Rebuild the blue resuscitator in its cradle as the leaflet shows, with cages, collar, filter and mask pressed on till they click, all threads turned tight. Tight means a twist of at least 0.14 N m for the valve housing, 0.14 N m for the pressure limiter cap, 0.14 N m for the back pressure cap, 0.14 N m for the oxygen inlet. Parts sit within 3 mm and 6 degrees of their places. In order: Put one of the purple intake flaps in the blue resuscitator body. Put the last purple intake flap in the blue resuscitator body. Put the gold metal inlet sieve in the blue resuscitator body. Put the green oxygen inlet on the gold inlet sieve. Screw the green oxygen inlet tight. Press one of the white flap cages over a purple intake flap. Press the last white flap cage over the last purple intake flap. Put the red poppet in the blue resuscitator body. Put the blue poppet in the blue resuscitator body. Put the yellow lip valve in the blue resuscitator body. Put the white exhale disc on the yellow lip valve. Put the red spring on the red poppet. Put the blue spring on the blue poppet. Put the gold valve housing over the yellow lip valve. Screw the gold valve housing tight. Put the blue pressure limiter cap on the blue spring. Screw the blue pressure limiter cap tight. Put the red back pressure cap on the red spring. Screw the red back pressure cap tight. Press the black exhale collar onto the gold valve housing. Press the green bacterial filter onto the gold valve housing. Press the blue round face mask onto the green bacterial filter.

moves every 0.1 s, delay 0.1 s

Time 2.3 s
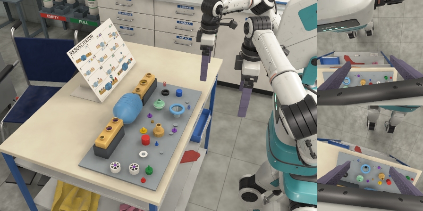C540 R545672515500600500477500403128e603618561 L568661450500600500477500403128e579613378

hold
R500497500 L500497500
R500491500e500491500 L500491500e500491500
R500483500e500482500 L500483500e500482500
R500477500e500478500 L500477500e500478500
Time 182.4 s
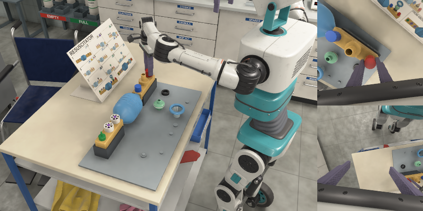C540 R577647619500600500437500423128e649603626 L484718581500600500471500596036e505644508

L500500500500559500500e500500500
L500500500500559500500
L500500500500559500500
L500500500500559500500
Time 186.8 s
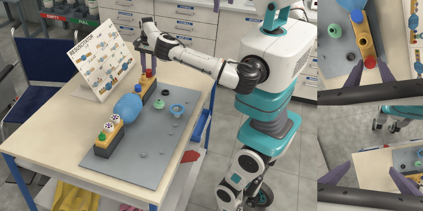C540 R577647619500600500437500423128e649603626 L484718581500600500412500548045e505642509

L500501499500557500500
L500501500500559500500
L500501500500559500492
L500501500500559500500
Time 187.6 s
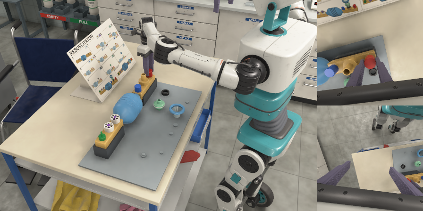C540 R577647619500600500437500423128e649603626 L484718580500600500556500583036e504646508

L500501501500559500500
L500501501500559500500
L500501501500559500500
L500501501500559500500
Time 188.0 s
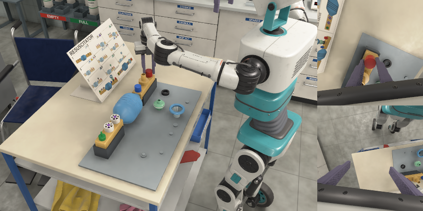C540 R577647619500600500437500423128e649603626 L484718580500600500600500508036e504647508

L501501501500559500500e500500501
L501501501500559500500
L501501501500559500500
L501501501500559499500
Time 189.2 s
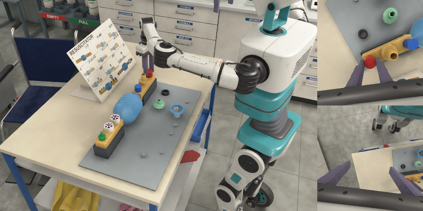C540 R577647619500600500437500423128e649603626 L484718581500600500439500421036e504649508

L501500500500501500510
L501500500500499499509
L501500500500479499500
L501500500500457500500
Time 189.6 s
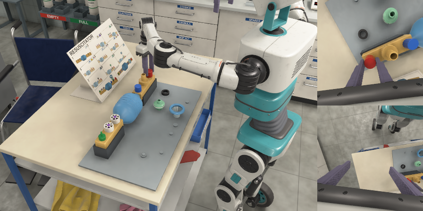C540 R577647619500600500437500423128e649603626 L484718581500600500442500418044e504649508

L499500500500447500500e501494500
L499500500500445500500
L499499500500445500500
L500500500500445500500
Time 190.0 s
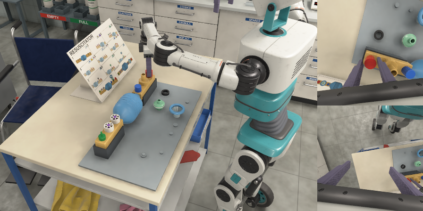C540 R577647619500600500437500423128e648603626 L484718581500600500517500401045e504648508

L500500500500445500500
L500500500500445500500
L500500500500445500500
L500500500500445500500
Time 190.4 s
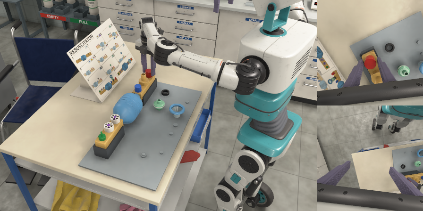C540 R577647619500600500437500423128e648603626 L484718581500600500584500447045e504647508

L500500500500445500500
L499500500500445501500
L499500500500445501500
L500500500500446500500
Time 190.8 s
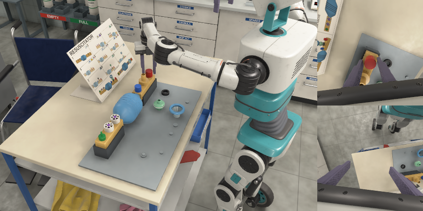C540 R577647619500600500437500423128e648603626 L484718581500600500596500527045e504647508

L500500500500446500500
L500500500500445500500
L500500500500445500500
L500500500500445500500
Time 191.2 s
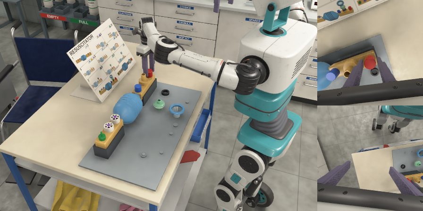C540 R577647619500600500437500423128e648603626 L484718581500600500546500589045e505646509

L500500500500445501500e501492499
L501500500500445501500
L500500500500445500500
L500501500500445500500
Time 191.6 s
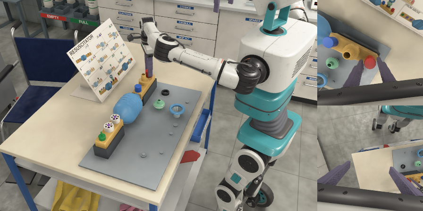C540 R577647619500600500437500423128e649602626 L484718581500600500465500594045e505643509

L500500500500445500500
L501499500500449500484
L500500500500468500500
L500500500500491500500
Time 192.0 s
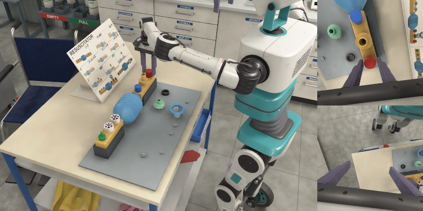C540 R577647619500600500436500423128e649603626 L484718581500600500410500543045e505642509

L500500500500521500500
L500500500500545500500
L500500500500555500500
L500500500500557500493
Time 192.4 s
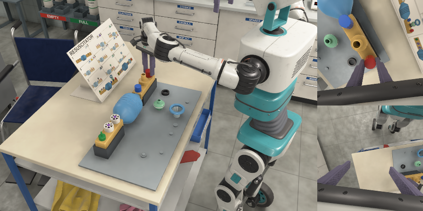C540 R577647619500600500437500423128e649603626 L484718581500600500434500575035e505643509

L500500500500557500504
L500500500500557500500
L500500500500557500500
L500500500500557500500
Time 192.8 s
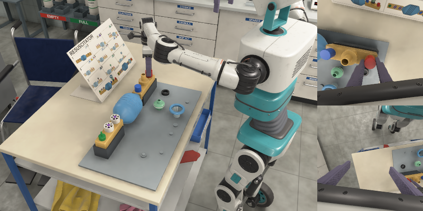C540 R577647619500600500437500423128e649602626 L484719580500600500514500599035e504645508

L500500500500557500500
L500500500500557500500
L500500500500557500500
L500500501500557500500
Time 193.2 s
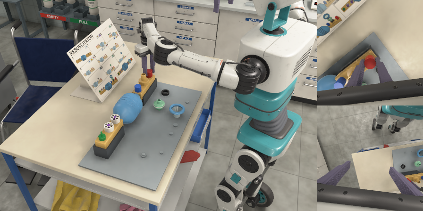C540 R577647619500600500437500423128e649602626 L484719580500600500584500554035e504646508

L500500501500557500500
L500500501500557500500
L501500501500557500500
L501500501500557500500e501497500
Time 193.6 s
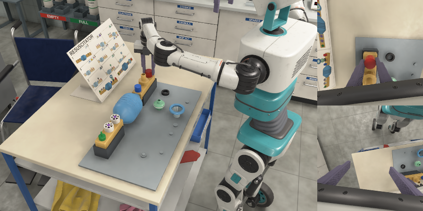C540 R577647619500600500437500423128e649602626 L484719580500600500596500471035e504648508

L501500501500557500500
L501500501500557500500
L501500500500557500500
L501500500500557500500
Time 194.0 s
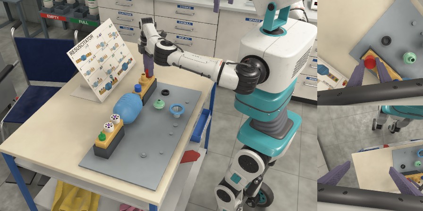C540 R577647619500600500437500423128e649603626 L484719580500600500541500409035e504648508

L501500501500556500500
L500500501500553500500
L500500500500543500500
L500500500500531500490
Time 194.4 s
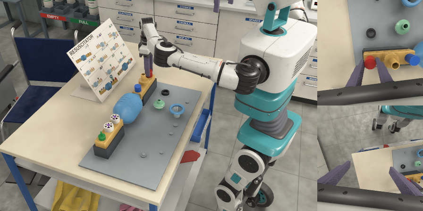C540 R577647619500600500437500423128e649603626 L484719580500600500464500407037e504649508

L500500500500517500500
hold
hold
L500500501500502500504
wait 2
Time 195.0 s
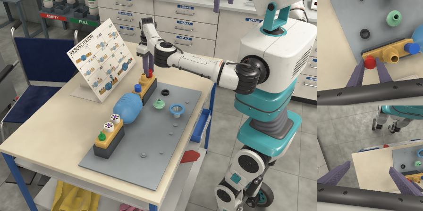C540 R577647619500600500437500423128e649603626 L484719580500600500447500415035e504649508

L500500500500502500510
hold
hold
hold
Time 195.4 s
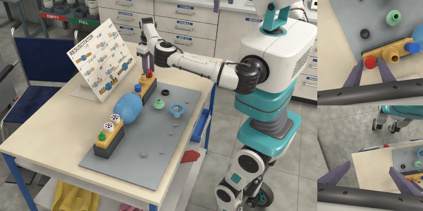C540 R577647619500600500437500423128e649603626 L484719581500600500445500416045e504649508

hold
hold
L500488500
L502475499
L511470495500497500500
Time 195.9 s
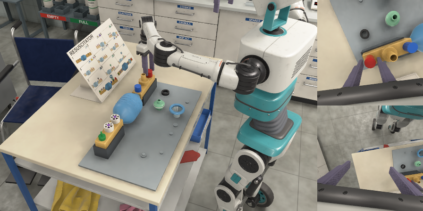C540 R577647619500600500437500423128e649603626 L484715580500600500445500416045e504648508

L523475489500493500510
L533492483500490500500
L539513480500488500500
L533533483500488499500
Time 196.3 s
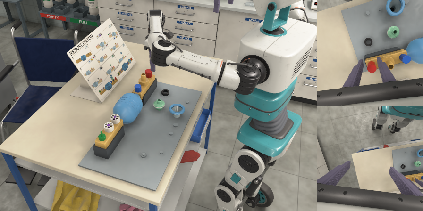C540 R577647619500600500437500423128e649603626 L495708575499600500455500411051e502643501

L524545488499488499500e496515491
L515548493499487499500
L509544496500488499500
L504535498500490499500
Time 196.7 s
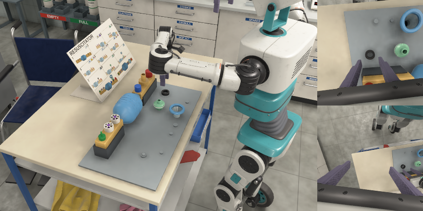C540 R577647619500600500437500423128e648603626 L505727570500600500473500404055e499649496

L501524499500492500500
L500512500
hold
hold
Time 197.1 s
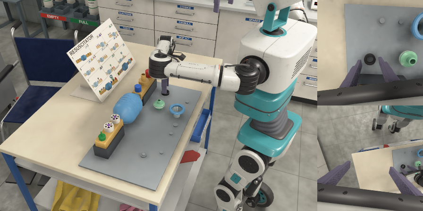C540 R577647619500600500437500423128e648603626 L505736569500600500482500402055e499654496

hold
L500507500
L500515500
L501515500
L500510501
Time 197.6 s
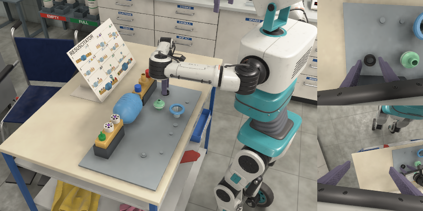C540 R577647619500600500437500423128e648603626 L505739569500600500482500402055e499656496

L500505500
hold
hold
L500500500500500500475
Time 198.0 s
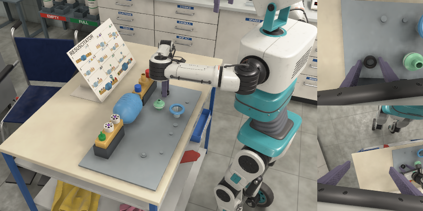C540 R577647619500600500437500423128e648603626 L506742570500600500482500402055e500657497

hold
hold
hold
hold
hold
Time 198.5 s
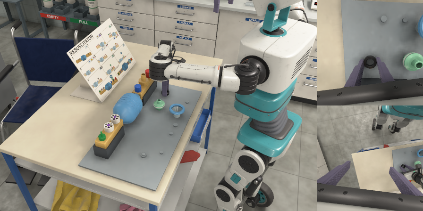C540 R577647619500600500437500423128e648603626 L506742570500600500482500402040e500657497

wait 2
L500488500
L499474500
L498463500500497500500
L496458499500495500500
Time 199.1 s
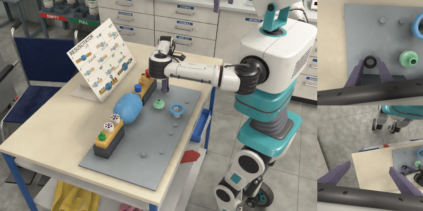C540 R577647619500600500437500423128e648603626 L505734570500600500482500402040e499655496

L489453498500493500500
L481451496500491499500
L471456494500490499500
L464463492500491500500
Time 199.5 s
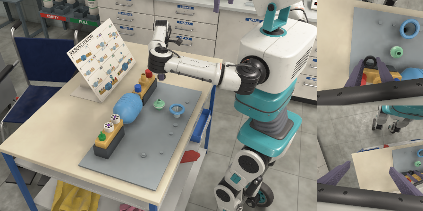C540 R577647619500600500437500423128e648603626 L499714568500600500494500400040e499646493

L460474492500491501500e501486498
L460485492499491501500
L468496493499492501500
L478504496500494501500
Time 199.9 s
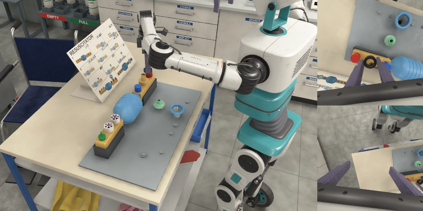C540 R577647619500600500437500423128e649602626 L482704565501600500508500400040e500640492

L488504498
hold
hold
hold
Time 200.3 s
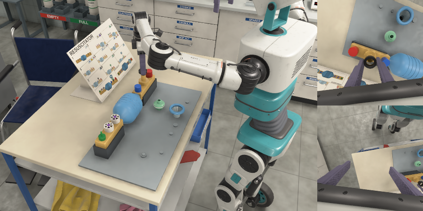C540 R577647619500600500437500423128e649602626 L478705564500600500512500401040e499641493

L501505500
L501510500
L501513500
L500513500
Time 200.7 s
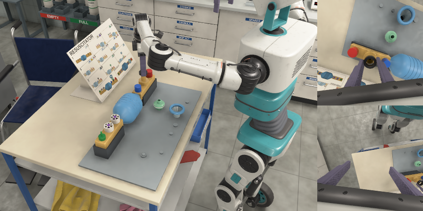C540 R577647619500600500437500423128e649602626 L478708565500600500512500401040e499642492

L500513500
L500513500
L500512500
L500512500
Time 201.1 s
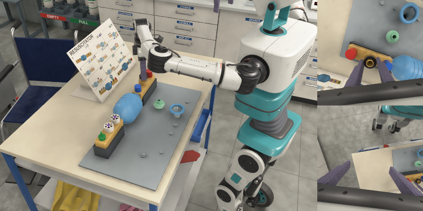C540 R577647619500600500437500423128e649602626 L478713565500600500512500401040e499645492

L500513500
L500512500
L500515500
L500519500
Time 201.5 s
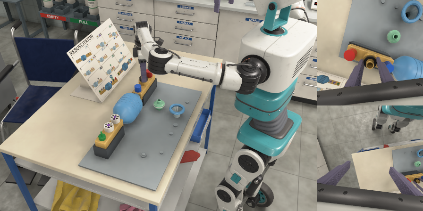C540 R578647619500600500437500423128e649602626 L478716565499600501512501401040e499646492

hold
hold
hold
L500512499
L500507500
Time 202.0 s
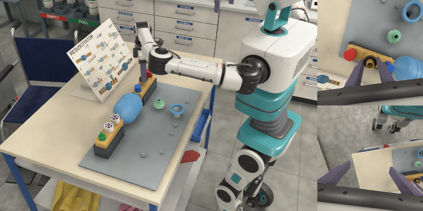C540 R578647619500600500437500423128e649602626 L478716565499600501512501401040e499647492

L500504500
L500501500500500499510
hold
hold
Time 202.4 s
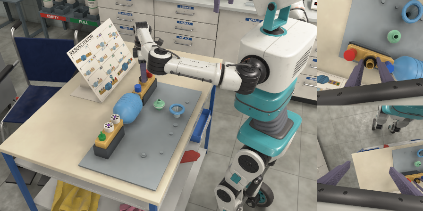C540 R577647619500600500437500423128e649603626 L478716565500600501512501401044e499647492

hold
hold
hold
L500487500
L500475500
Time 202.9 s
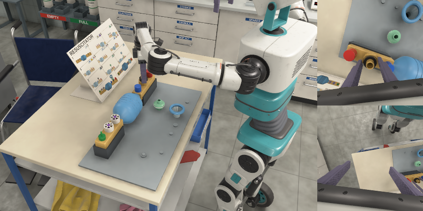C540 R577647619500600500437500423128e649602626 L478716565500600500512500401050e499647492

L500473500
L502479498
L509485489
L518491478499500500485
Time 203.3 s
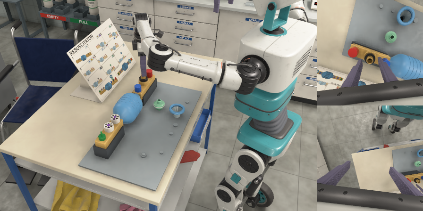C540 R577647619500600500437500423128e649602626 L479705564500600500512500401050e499642492

L524503469
L527516465e497504460
L526526466500500499500e499507461
L524531469
